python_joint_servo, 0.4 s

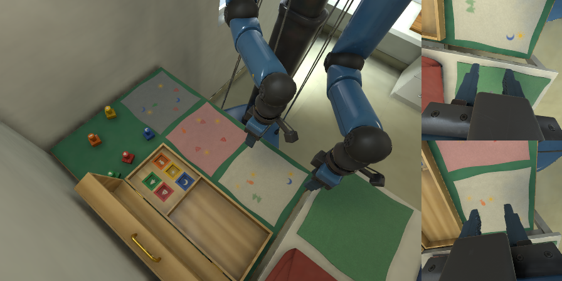R joints -49 21 81 0 -102 140, 399 150 207, 0 0 -100, -100 1 0, 40. L joints 24 0 109 0 -109 -114, 401 358 207, 0 0 -100, -100 1 0, 40. Torso joints 822. Base. Camera 757 223 804, -39 -25 -89, -63 78 6
right.servo_j([-0.854, 0.375, 1.410, 0.001, -1.786, 2.436])
right.gripper.move(0.040)
left.servo_j([0.419, 0.002, 1.906, 0.002, -1.904, -1.995])
left.gripper.move(0.040)
torso.move(0.822)
base.move(0.000, 0.000, 0.000)

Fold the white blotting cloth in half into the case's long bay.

right.servo_j([-0.853, 0.375, 1.409, 0.001, -1.785, 2.436])
left.servo_j([0.418, 0.001, 1.901, 0.002, -1.898, -1.994])
torso.move(0.777)
